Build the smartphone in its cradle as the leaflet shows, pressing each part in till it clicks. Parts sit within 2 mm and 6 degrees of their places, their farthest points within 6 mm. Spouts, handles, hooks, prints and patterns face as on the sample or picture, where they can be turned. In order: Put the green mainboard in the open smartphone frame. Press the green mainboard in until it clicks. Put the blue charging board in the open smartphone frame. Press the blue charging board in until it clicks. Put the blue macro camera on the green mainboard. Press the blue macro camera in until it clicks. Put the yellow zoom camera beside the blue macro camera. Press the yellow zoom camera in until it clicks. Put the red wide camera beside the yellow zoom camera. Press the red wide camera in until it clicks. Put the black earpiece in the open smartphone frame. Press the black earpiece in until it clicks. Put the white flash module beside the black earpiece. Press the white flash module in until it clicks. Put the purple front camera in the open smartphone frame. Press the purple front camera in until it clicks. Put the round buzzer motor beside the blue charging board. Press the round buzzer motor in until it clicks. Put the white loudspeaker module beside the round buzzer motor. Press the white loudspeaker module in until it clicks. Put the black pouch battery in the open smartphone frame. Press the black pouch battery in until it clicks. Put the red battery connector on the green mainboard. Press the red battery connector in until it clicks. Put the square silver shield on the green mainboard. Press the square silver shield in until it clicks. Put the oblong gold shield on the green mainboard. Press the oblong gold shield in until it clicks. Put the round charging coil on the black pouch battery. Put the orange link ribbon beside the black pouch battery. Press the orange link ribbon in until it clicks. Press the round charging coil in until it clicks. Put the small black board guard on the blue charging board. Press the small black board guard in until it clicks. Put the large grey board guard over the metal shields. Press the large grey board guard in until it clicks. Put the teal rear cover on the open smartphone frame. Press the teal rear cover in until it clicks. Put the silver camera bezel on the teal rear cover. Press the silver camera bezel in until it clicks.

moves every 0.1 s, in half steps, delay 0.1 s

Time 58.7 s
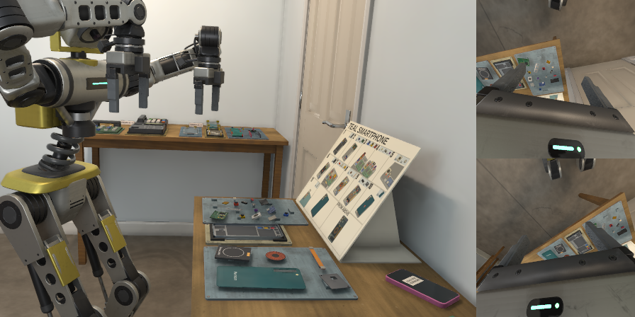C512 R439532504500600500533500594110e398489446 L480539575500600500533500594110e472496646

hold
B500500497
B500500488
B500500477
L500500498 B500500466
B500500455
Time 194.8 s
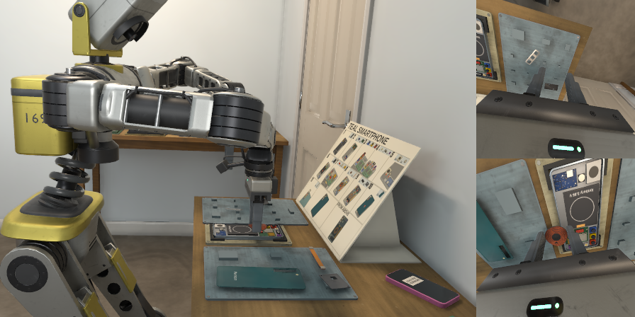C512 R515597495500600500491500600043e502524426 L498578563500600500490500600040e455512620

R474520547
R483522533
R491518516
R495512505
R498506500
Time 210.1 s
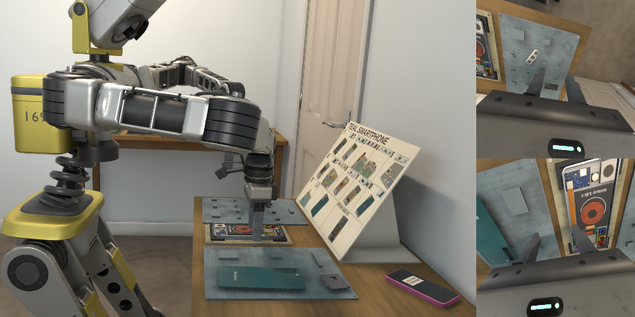C512 R518599486500600502489498599064e500525419 L498578563500600500490500600040e455511620

R568490431498492500500
R568496431498494500500
R568498431500492498500
R568502429500492500500
R568506429498492500500
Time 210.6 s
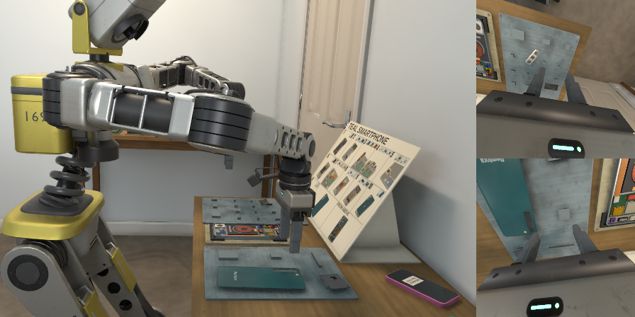C512 R536596467500600501482499598064e496524410 L498578563500600500490500600040e455511620

R566510431498492500500
R562512438500492498500
R553514447500492498500
R540516460498494499500
R529518473498496500500
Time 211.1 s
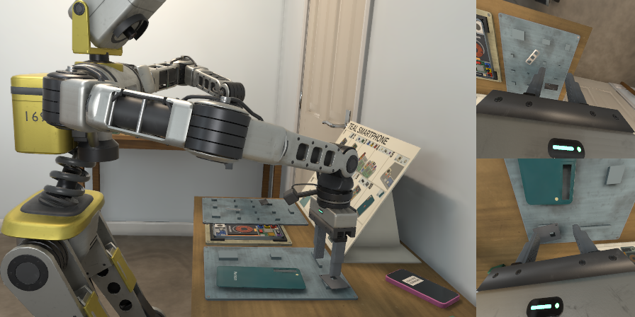C512 R552600450500600501475499597064e495526408 L498578563500600500490500600040e455511620

R517516484
R506512492500498498500
hold
hold
hold
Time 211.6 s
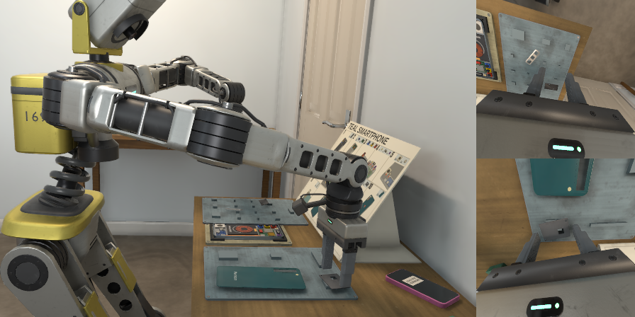C512 R555603447500600500473500596064e496529410 L498578563500600500490500600040e455511620

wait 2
L502502491
L505504478500500500480
L511506460
L514510443
L518514426
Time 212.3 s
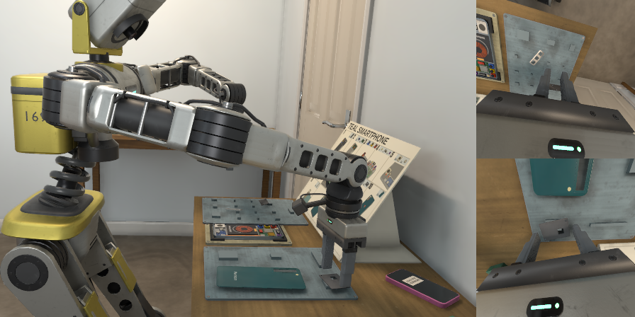C512 R555602447500600500473500596064e496528410 L499579558500600500490500600020e460510617

L521518415e579490441
Re503494503 L520524411e577492433
L521526413
L521528415
L521532415
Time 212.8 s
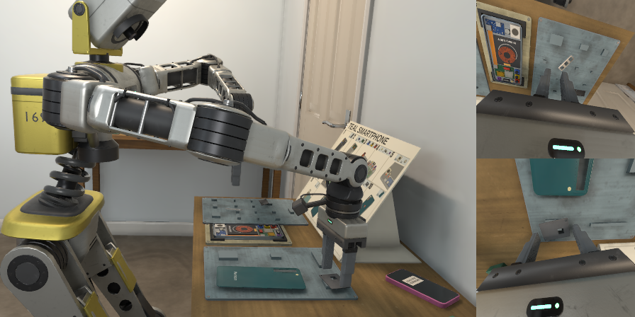C512 R555603447500600500473500596064e496528410 L504584536499600501490499600020e480509600

L519538415
L518540420
L516540428
L515540441
L511536458
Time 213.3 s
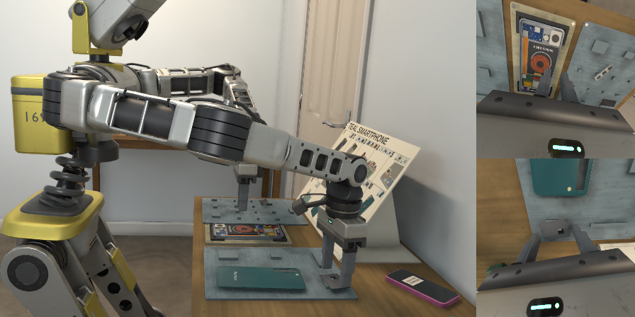C512 R555603447500600500473500596064e496528410 L509596512499600500490499600020e495517576

L506532474
L503522487
L501514496
hold
L500502500
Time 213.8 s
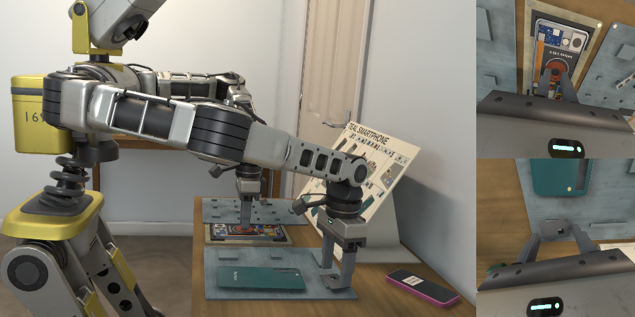C512 R555603447500600500473500596064e496528410 L511602507499600500490500600020e496521572

hold
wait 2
L500504500
L500508500
L500510500
L500506500
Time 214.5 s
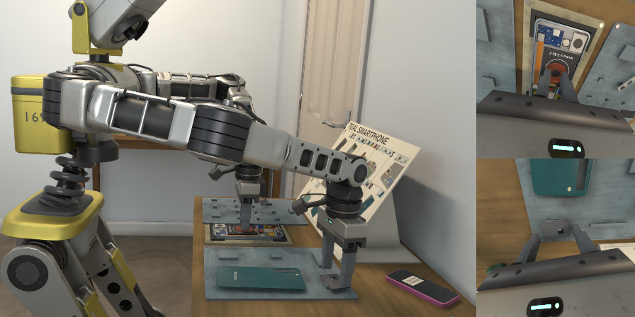C512 R555603447500600500473500596064e496528410 L511603507500600500490500600020e496522572

hold
L498502500
L496502501
L494502501
L494502501
L494502501
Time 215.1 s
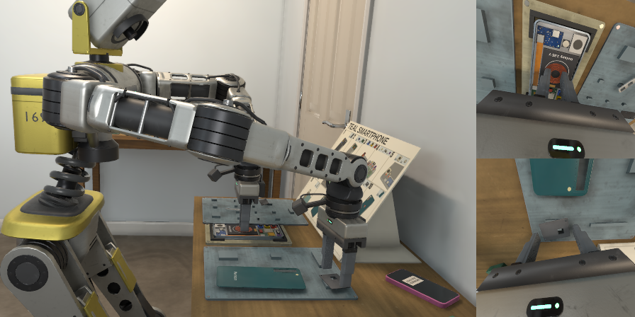C512 R555603447500600500473500596064e496528410 L510604507500600500490500600020e496522572

hold
hold
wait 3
L499512502
L500522502
L501530504
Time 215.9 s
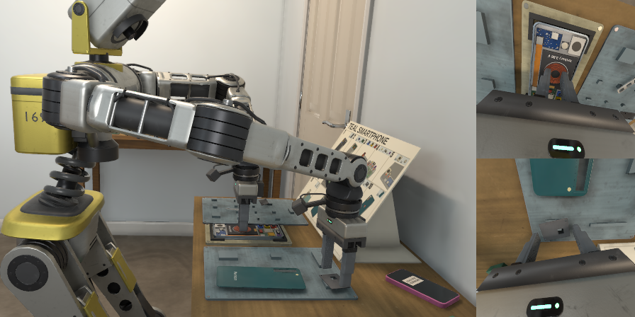C512 R555602447500600500473500596064e496528410 L510604507500600500490500600020e496522572

L499538504e501512496
L499540504
hold
hold
hold
L500522502
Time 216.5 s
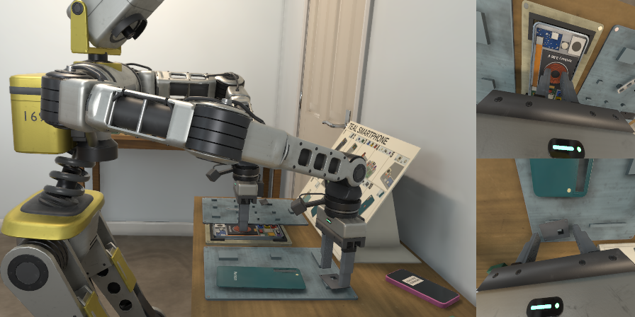C512 R555602447501600500473500596064e496528410 L510604507500600500490500600020e496521572

L500506502
L500502500
hold
L500502500
L499502502
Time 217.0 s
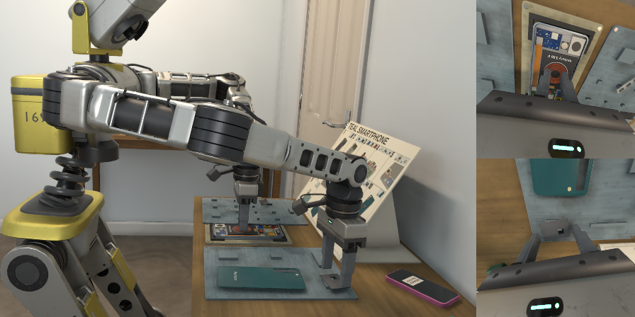C512 R555602447500600500473500596064e496528410 L509604507500600500490500600020e496521572

hold
L497502503
hold
hold
L500502500
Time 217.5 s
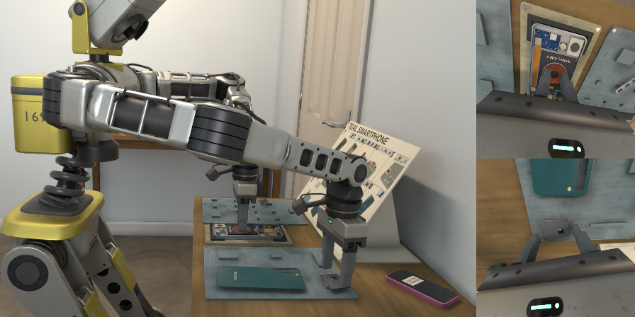C512 R555602447500600500473500596064e496528410 L509604507500600500490500600020e496521573

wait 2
L501492506
L503482514500500500540
L508476533501500496500
L513478555501500494500
L520482576500498490500
L521486590501498487500
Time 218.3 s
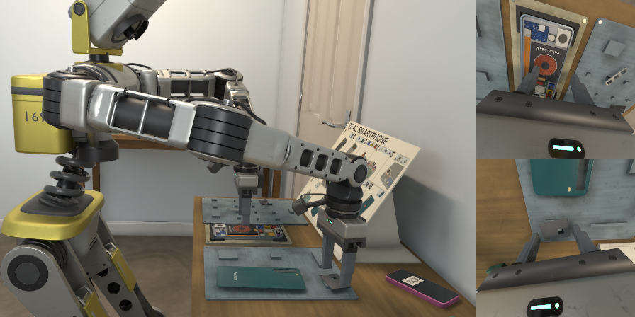C512 R555602447500600500473500596064e496528410 L511599514502600500490500600060e494518580

L522490595503498487500
L524494595501498487500
L524498595501500487500
L524502595501500487500e448494559
L526506593501498487500
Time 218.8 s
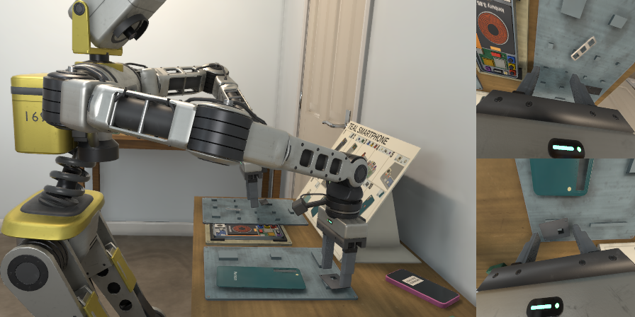C512 R555602447500600500473500596064e496528410 L518597543516599501489501599060e478514603

L526510593503498487500
L522514585503498487500
L521516573501498487500
L519518553502498489500
L514518536502500491500
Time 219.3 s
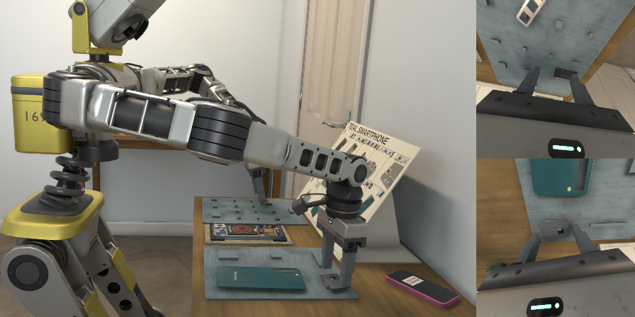C512 R555602447500600500473500596064e496528410 L524600564526596502488501599060e468516613

L509516521
L506512509500500498500
L503506503
L500502500
hold
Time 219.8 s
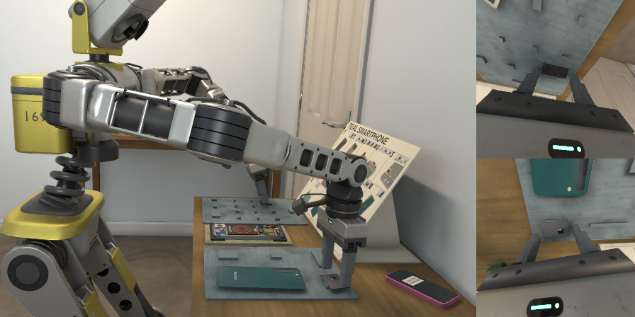C512 R555603447500600500473500596064e496528410 L527603569530595503488501599060e466518614

hold
hold
L504506499501500494500
L505510497500500490500
L503512497501502494500
L502510500
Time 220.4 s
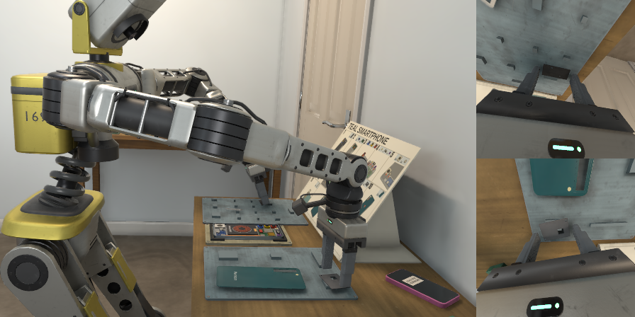C512 R555602447500600500473500596064e496528410 L527605569535594503488502599060e465520615

hold
hold
L500500500500500500497
hold
L500500500500500500497
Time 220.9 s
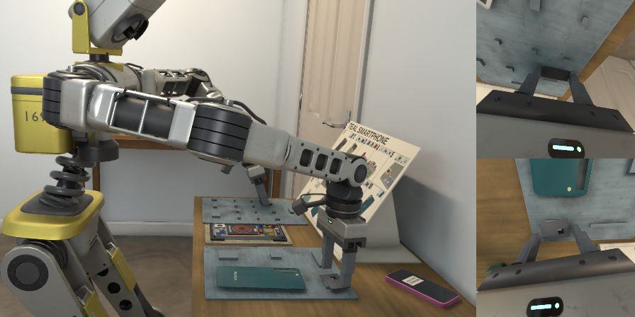C512 R555603447500600500473500596064e496528410 L527606569535594503488501599057e466520614

hold
L500500500500500500497
hold
L500500500500500500497
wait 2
L502500500500500500496
L500500500500500500508
L500500500
hold
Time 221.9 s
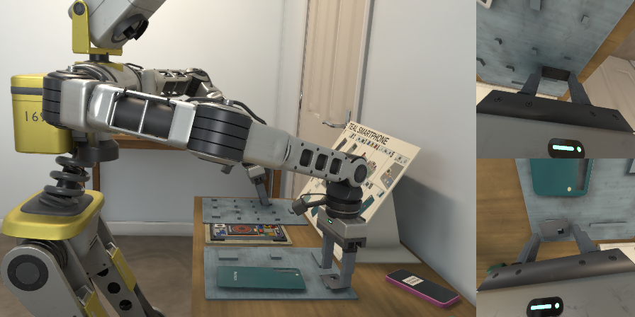C512 R555603447500600500473500596064e496528410 L527606569535594503489501599052e466520614

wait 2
L499492496
L495482489
L487474472499500504500e510482491
L478472452500500508500
L472474431500500510500
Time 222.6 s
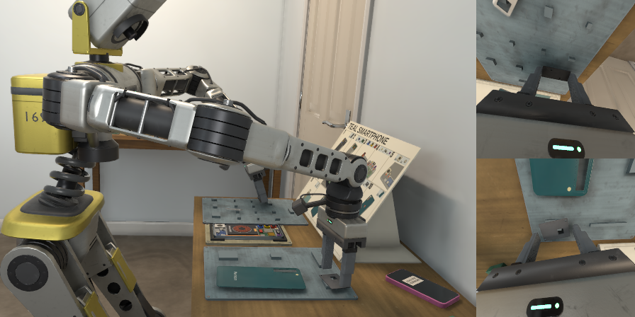C512 R555603447500600500473500596064e496528410 L525602564533594502488501599052e466518614

L464478418498500511500
L461486413499502513500
L463490410499502513500
L463494410499500513500
L461498411499500515500e552498441
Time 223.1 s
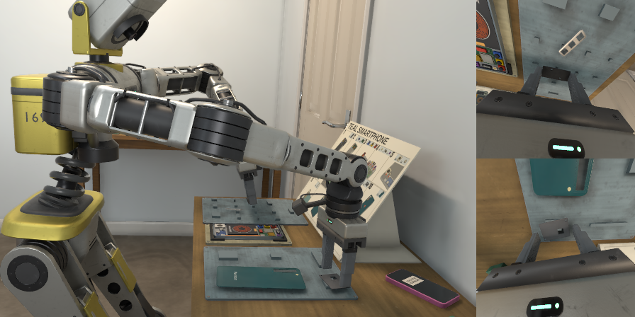C512 R555603447500600500473500596064e496528410 L515597541523597502489500599052e478515604

L461500411497502515500e550498433
L461502411497502513500
L463504410499502513500
L463508412499500513500
L465512420499500513500
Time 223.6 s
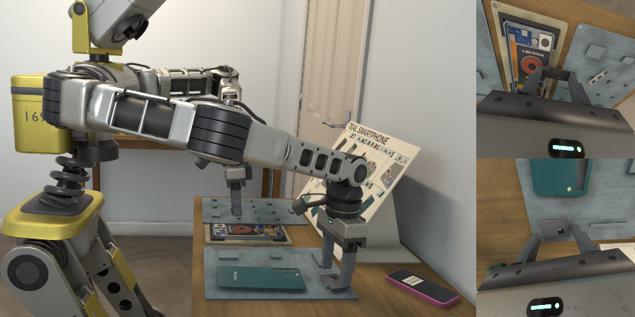C512 R555603447500600500473500596064e496528410 L504597517510600501490500600052e491516585

L470514431499502513500
L477516446498502511500
L485516462497500507500
L491514479
L496510491499500502500
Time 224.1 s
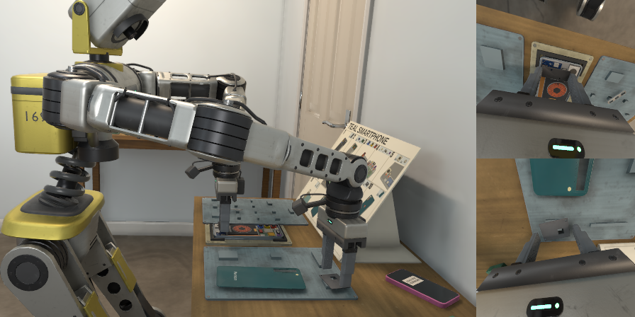C512 R555603447500600500473500596064e496528410 L497601502500600500491500600052e497522570

hold
L500502500
hold
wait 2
L500502500499502494500
L498504500498502490500
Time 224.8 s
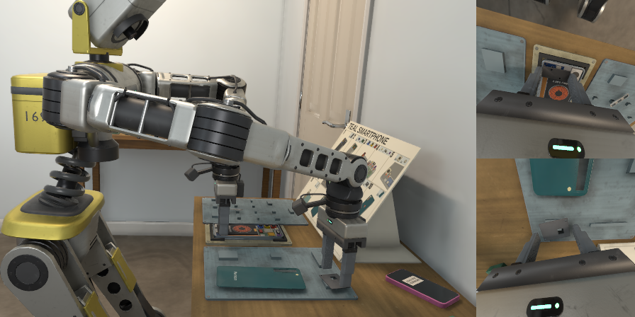C512 R555603447500600500473500596064e496528410 L497603501500600500491500600052e497523569

L498504500
L500504502
hold
L500502500
hold
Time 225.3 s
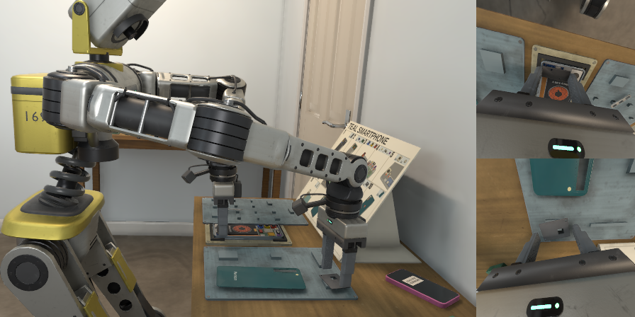C512 R555603447500600500473500596064e496528410 L497603501504600499492501600052e497523569

L500500500501500498500
hold
L500500500
L500500500500500500510
L500500500500500500504
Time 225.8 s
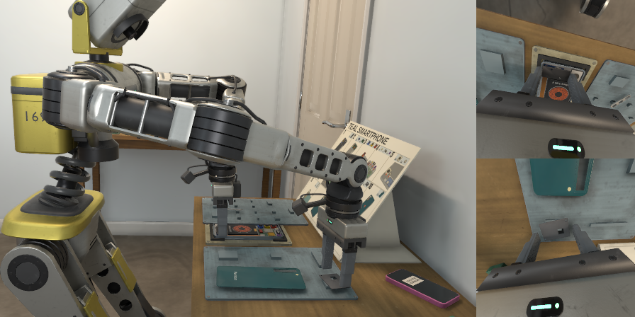C512 R555603447500600500473500596064e496528410 L497604501505600499492501600052e497523569

hold
L500494500501500506500
L500490500500500510472
L500492500
L498498500500500502500
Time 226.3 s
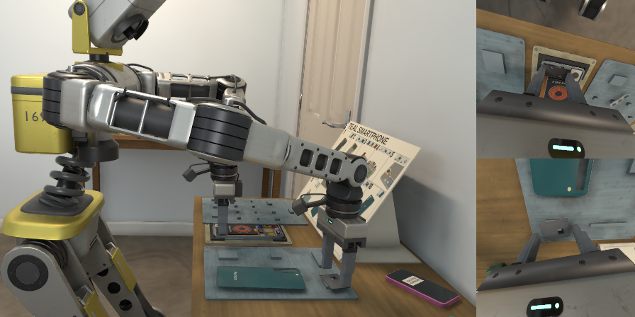C512 R555603447500600500473500596064e496528410 L497602501501600500492500600027e497523569

hold
L498504500
L500508500
L500512500
L500516500
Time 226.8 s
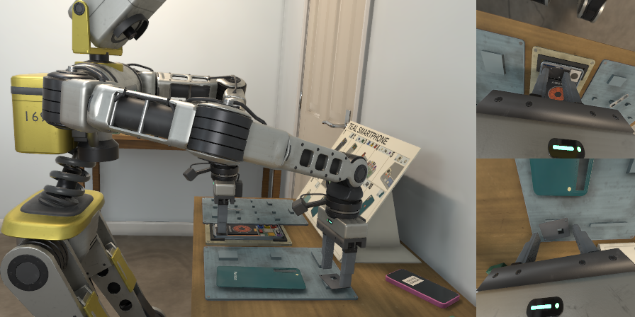C512 R555603447500600500473500596064e496528410 L496603501500600500492500600028e497523569

L500520502
L499530502
L499536504
hold
L499536504
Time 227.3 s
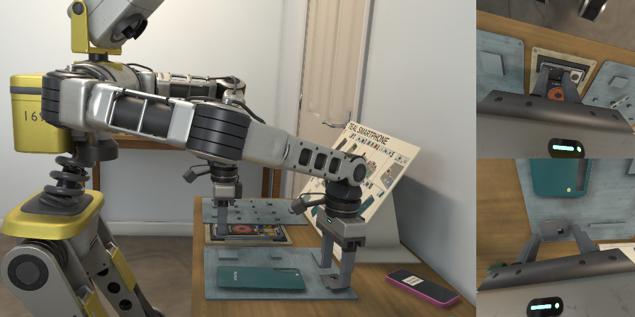C512 R555602447500600500473500596064e496527410 L496604501501600499492501600028e497524569

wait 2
L500516502
L500498502500500500500
L500482510e498480511
L501470520500500498512
L500466537
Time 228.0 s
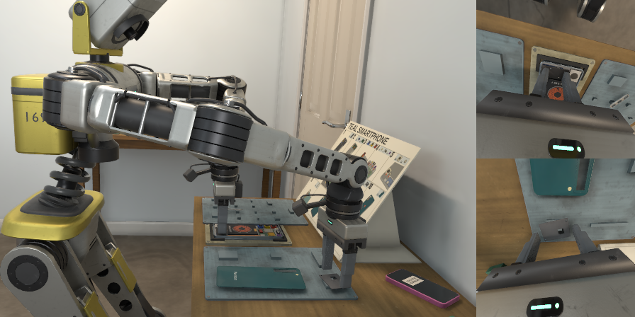C512 R555603447500600500473500596064e496528410 L497602502501600500492500600028e497522570

L502466553
L502464569
L501462582
L500464588500498502500
L500468590
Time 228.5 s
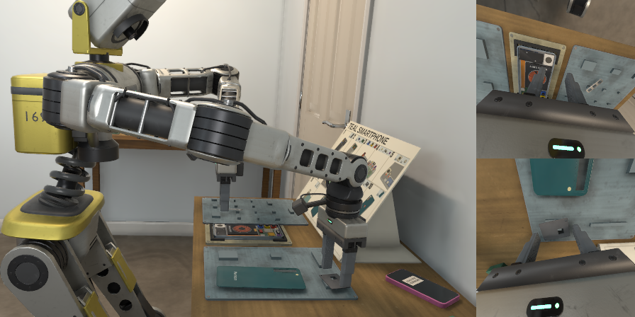C512 R555602447500600500473500596064e496528410 L497592518501600499492501600040e490515587

L500470590
L503470592e431482574
L501472592
L500474590
L501476582
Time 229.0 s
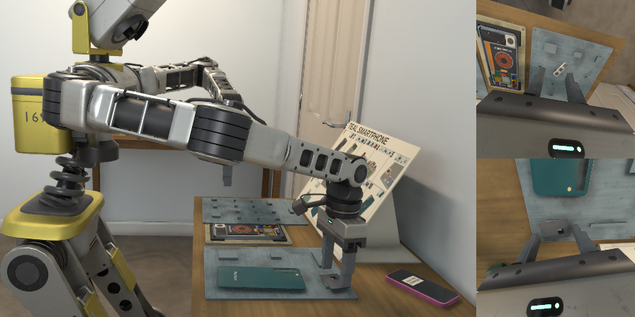C512 R555603447500600500473500596064e496528410 L498583546500600499491501600040e468511612

L501480574502498501500
L501484557
L501488541
L502492526
L502496516
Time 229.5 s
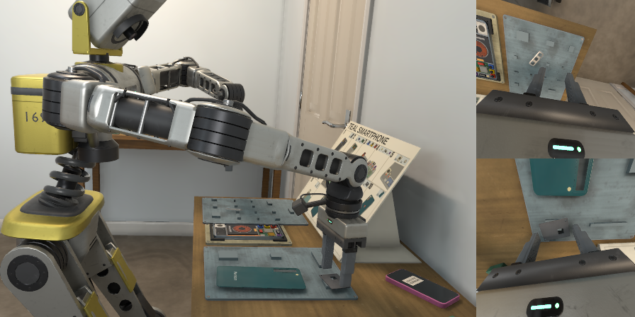C512 R555602447500600500473500596064e496528410 L498578561500600500490500600040e456512619

hold
hold
L500502500
hold
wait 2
R500508500499500502500
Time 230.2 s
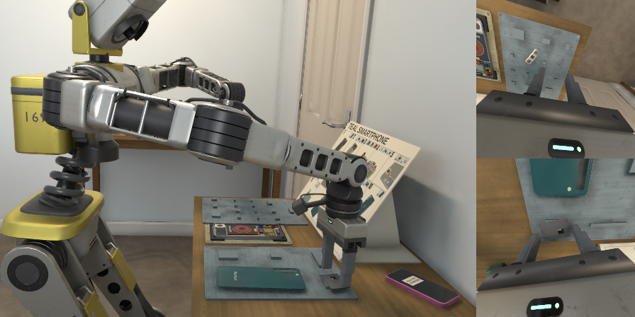C512 R555602447500600500473500596064e496528410 L498578563500600500490500600040e455512620

R500512498499500504500
R500514498 L500500500
R500510500
hold
R500502500
